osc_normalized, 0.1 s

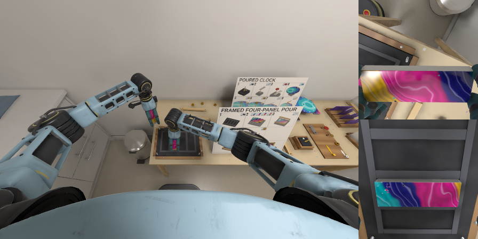R 417 29 61, 0 2 -100, -100 -2 0, 112, tips 19 -76 125, 19 75 125, -19 75 125, -19 -75 126. L 519 160 166, -1 0 -100, 92 40 -1, 112, tips 18 65 131, 19 -68 130, -19 -68 130, -19 66 131. Base. Head 0 57. Camera 124 2 728, 54 0 -84, 0 -100 0

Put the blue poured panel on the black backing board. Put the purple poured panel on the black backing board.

[-0.050, -0.134, 0.042, 0.000, 0.000, 0.000, -1.00, 0.000, 0.000, 0.000, 0.000, 0.000, 0.000, 0.000, 0.000, 0.000, 0.000, 0.000, 0.000, -0.034, -0.063, -0.051, -0.001, 0.000, -0.041, -0.82, 0.000, 0.000, 0.000, 0.000, 0.000, 0.000, 0.000, 0.000, 0.000, 0.000, 0.000, 0.000, 0.000, 0.000, 0.000, 0.000, 0.000]
